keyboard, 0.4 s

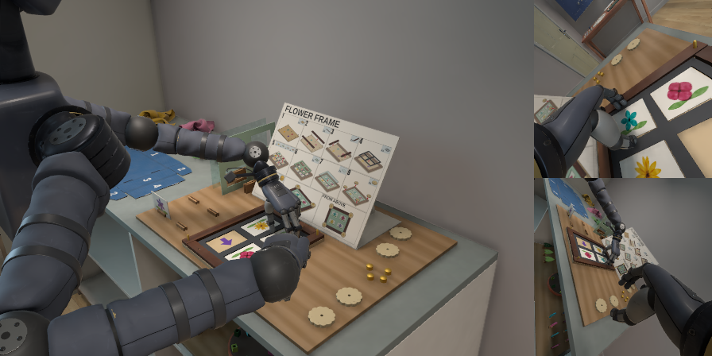R 7 541 691, 17 91 37, 0 -38 93, 48, tips 15 15 125, 23 78 126, 6 78 125, -10 40 66, -21 39 60. L 8 705 1090, 4 100 -5, -63 7 78, 63, tips 15 -6 124, 24 -84 126, 6 -84 125, -10 -41 66, -21 -39 59. Base. Camera 748, -2 44 90, 100 5 0

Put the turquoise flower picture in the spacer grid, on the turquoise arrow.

L> d3 r2 w2 i3 x10 thumb 0 -3 0
